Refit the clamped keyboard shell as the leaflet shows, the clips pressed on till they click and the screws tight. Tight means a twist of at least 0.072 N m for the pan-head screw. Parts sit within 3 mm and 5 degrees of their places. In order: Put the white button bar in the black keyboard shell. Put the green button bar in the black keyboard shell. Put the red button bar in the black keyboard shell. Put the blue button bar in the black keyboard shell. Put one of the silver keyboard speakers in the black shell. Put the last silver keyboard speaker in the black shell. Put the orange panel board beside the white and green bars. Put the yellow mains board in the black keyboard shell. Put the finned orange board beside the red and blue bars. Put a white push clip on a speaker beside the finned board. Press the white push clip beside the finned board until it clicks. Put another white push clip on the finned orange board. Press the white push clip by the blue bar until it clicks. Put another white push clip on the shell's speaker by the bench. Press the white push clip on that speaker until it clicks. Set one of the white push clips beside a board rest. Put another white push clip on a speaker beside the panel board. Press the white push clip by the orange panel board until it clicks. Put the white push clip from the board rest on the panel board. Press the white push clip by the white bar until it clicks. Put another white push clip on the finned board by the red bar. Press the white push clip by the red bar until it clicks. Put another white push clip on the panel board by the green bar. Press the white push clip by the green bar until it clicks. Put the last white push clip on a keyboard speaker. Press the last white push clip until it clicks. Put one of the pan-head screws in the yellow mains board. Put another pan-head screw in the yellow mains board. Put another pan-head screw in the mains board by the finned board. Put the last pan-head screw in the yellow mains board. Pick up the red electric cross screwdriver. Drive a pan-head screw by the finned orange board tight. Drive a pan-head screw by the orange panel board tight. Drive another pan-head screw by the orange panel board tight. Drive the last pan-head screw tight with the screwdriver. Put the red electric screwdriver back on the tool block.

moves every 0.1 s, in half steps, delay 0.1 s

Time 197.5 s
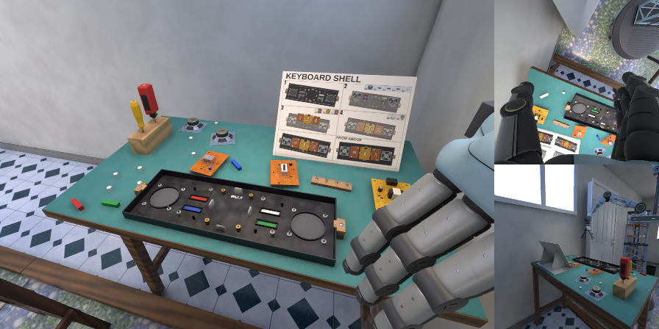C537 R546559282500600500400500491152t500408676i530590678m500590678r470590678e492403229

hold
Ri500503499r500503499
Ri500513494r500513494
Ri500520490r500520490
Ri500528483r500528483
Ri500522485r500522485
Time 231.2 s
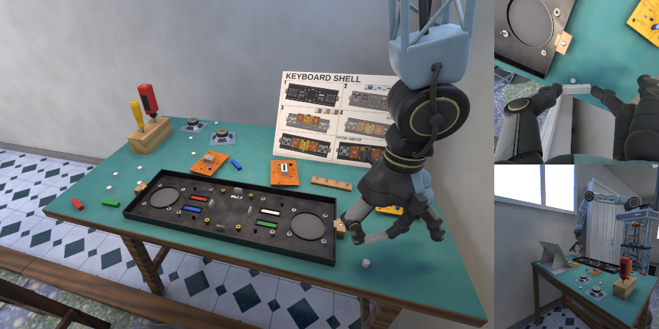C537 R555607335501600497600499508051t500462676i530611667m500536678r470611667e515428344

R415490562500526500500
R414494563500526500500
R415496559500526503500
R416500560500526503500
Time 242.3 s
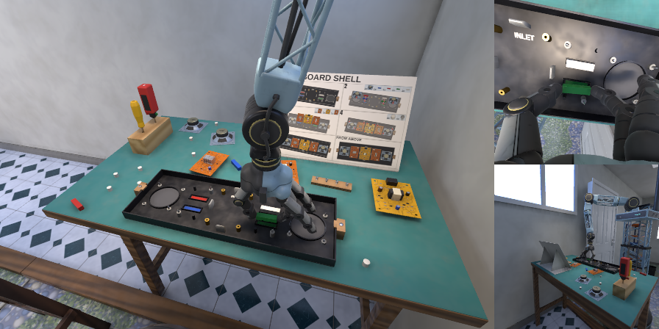C537 R504620357502600509598500480051t500462676i530611667m500536678r470611667e521438335

R500520500
R502516501m500497500
R500510500t500501500m500499500
R500506500t500499500m500501500
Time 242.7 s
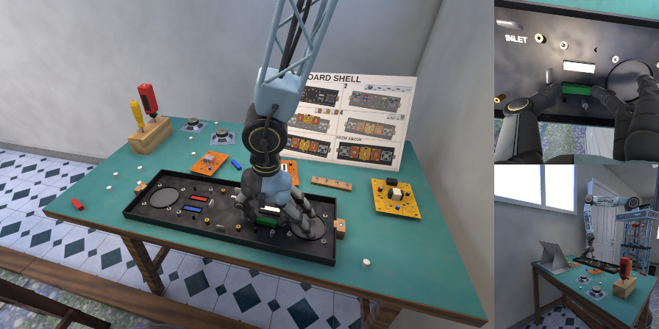C537 R504624357502600508597500477051t500462676i530611667m500536678r470611667e521442335

R500502500
Rt500499500m500501500
Rt500498500m500501500
Rt500497500m500502500
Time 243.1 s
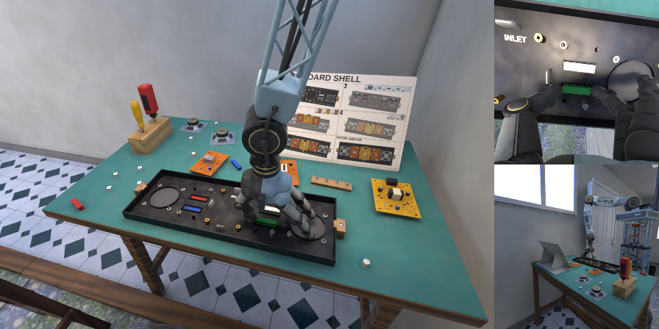C537 R504624357502600509597500477054t500460676i530611667m500538678r470611667e521442334

hold
Ri500506496m500502500r500506496
R500496500i500510493r500510493
R499480502i500510492r500510492
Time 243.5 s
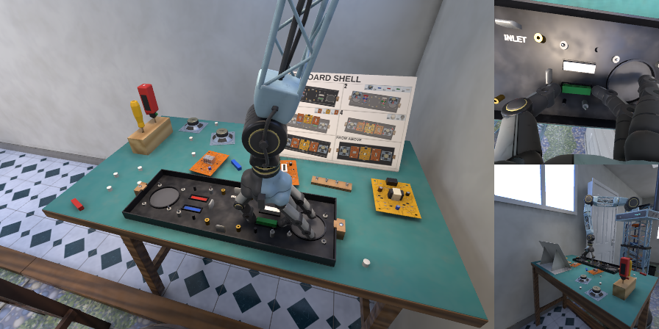C537 R504624357502600509597500477058t500458676i530616664m500539678r470616664e521442334

R494460501t500502500i500508493m500498500r500508493
R473450504t500505500m500495500
R448448509500496500500t500509500m500491500
R422458513499490502500t500511500m500489500
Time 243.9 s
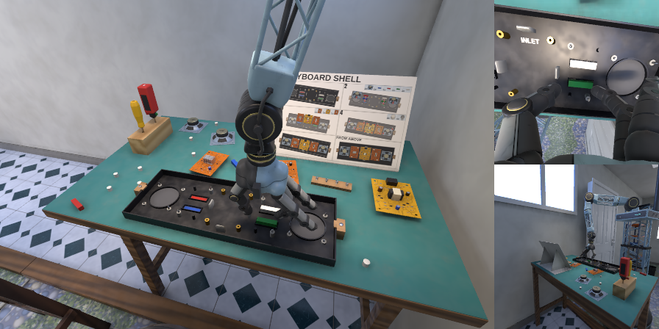C537 R499614358502600509598500478050t500462676i530620661m500535678r470620661e520433335

R408470514499486502500t500512500m500488500
R401478516497480500500t500502500m500497500
R397484518497476500500t500503499i500501499m500495499r500501499
R395488517497474500500t500502500i500504496m500498500r500504496
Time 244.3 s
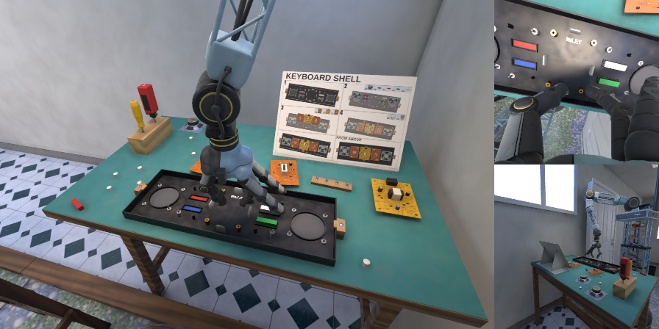C537 R477609362501600508600500492033t500470676i530620661m500526678r470620661e515431346

R395492517497472500500t500501500m500499500e471514567
R397492518499472502500t500502500i500503497m500497499r500503497e464518572
R397494518499472502500t500501500i500505496m500499500r500505496e456516581
R397496518497470500500t500500501m500501500e448522584
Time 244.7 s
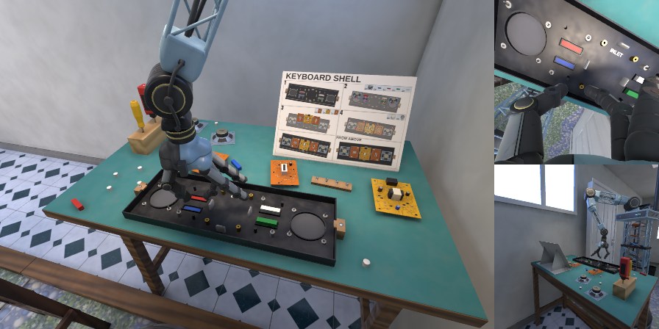C537 R455607365500600506599500513028t500472676i530619662m500523677r470619662e507434362

R394498518497470500500t500502500i500504497m500497500r500504497e440524588
R395498517497472500500t500501500i500504497m500500501r500504497e432520592
R395498517497472500500m500500501
R397498518498472499500t500504499i500499500m500497499r500499500
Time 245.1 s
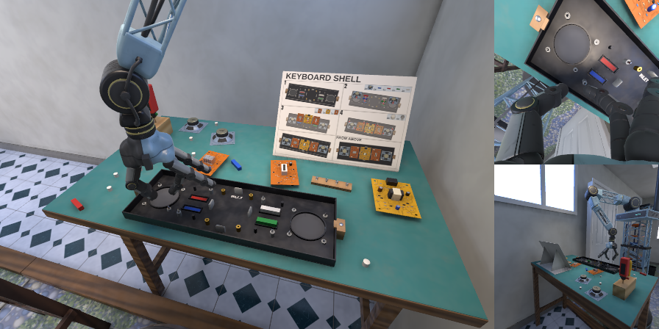C537 R432606369499600504594500535027t500473676i530624658m500523678r470624658e492439382

R397500518498472499500t500501500i500501499m500499500r500501499
R395500517497472500500t500502500i500501499m500497499r500501499
R394502518497472500500i500505496m500501500r500505496e391514578
R397502518498472499500e386512572
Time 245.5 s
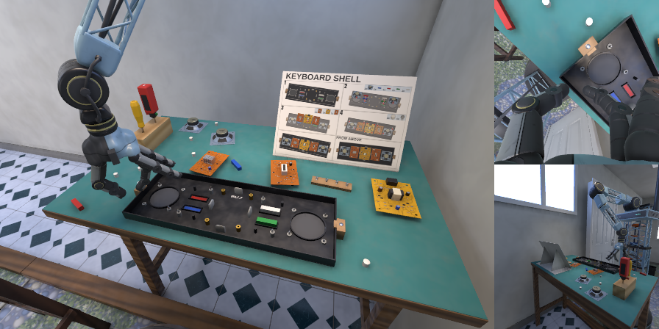C537 R409606373499600502584500554023t500475676i530622659m500521677r470622659e469442400

R397504518498472499500i500503497r500503497e381510565
R395506517498472499500i500501499r500501499e373508559
R395508517498472499500e370506551
R395512517498476499500
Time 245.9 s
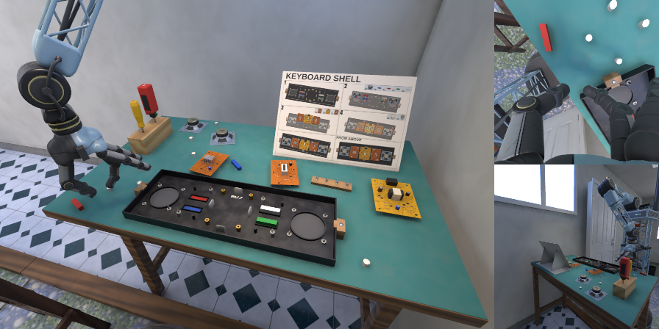C537 R386608376500600501571499571024t500475676i530625657m500522678r470625657e442444413

R401518516500482500500
R410530514500486500500
R427540512500492500500
R454544509499496502500
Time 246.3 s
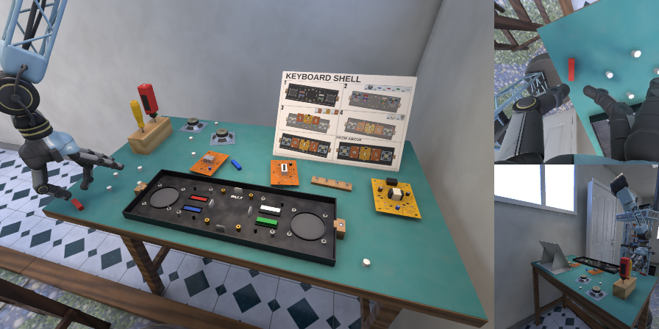C537 R366614379501600500563499578024t500475676i530625657m500522678r470625657e418450419

R482540503
R497522500
R500506500
hold
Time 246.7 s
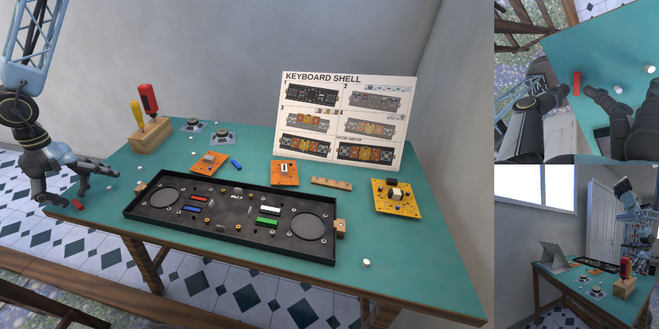C537 R364620380500600500562500578024t500475676i530625657m500522678r470625657e416455419

hold
R503512500
R501522498501500498500e506528499
R500524497e506530499
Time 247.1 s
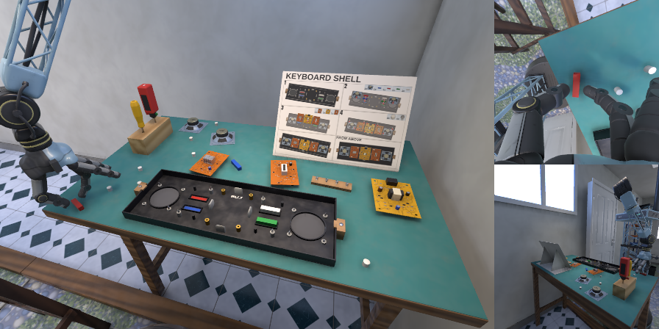C537 R364622380500600500562500578024t500475676i530625657m500522678r470625657e416458419

R500520497t500501500m500499500e503522500
R502512501t500504500m500496500e503512500
R500506500e500506500
Rt500504500m500496500
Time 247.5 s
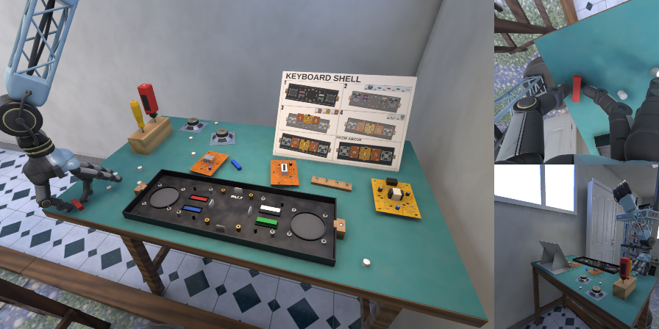C537 R364625380501600500562499578019t500477676i530625657m500520678r470625657e416461419

Rt500504500m500496500
Rt500504500m500496500
Rt500504500m500496500
Rt500505500m500496500
Rt500501499i500499501m500498499r500499501
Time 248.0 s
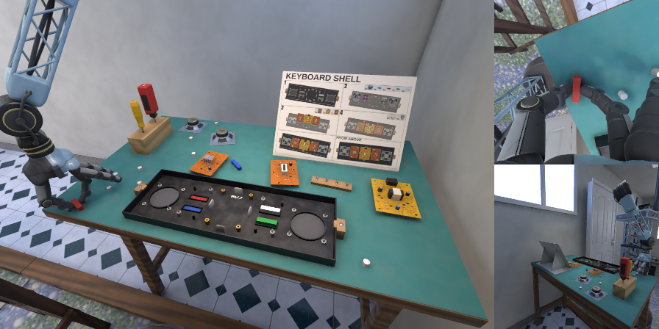C537 R363625380500600500562500578012t500481676i530625657m500516678r470625657e416461419

Rt500502499i500495504m500496498r500495504
Rt500503499i500494505m500494498r500494505
R503498500t500504499i500493506m500495499r500493506
R503480500i500492506r500492506
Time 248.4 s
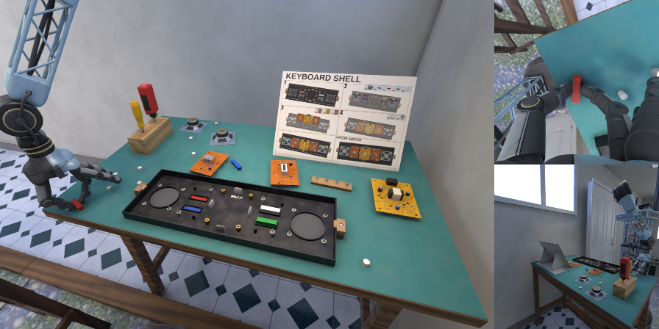C537 R363625380500600500562499578010t500481676i530620661m500515678r470620661e416461419

R506460499
R521446499
R543440502500498500500i500497502m500495498r500497502
R570444503500492500500
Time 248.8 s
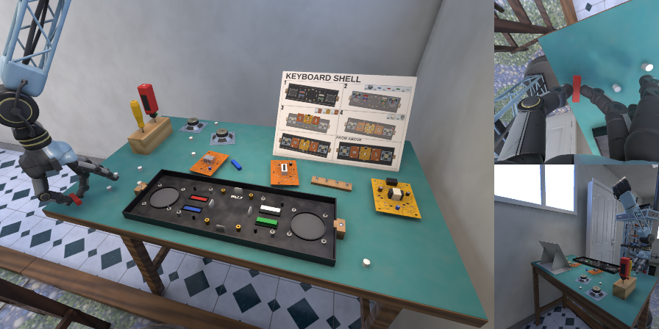C537 R367616380501600501562499578010t500482676i530613666m500515678r470613666e421449419

R588454503499490502500
R597468502499488502500
R601478503500486500500
R604484503498486499500e564456476
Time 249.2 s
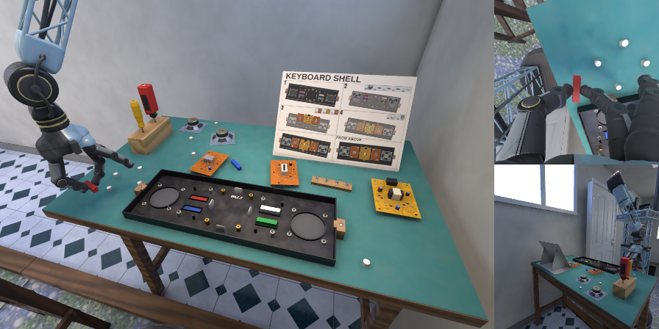C537 R386607381500600501555500583010t500482676i530612667m500515678r470612667e435437414

R604486503498486499500e564460473
R604490503498486499500e563464471
R604492503500486500500e560470469
R604496503501486498500e555472471
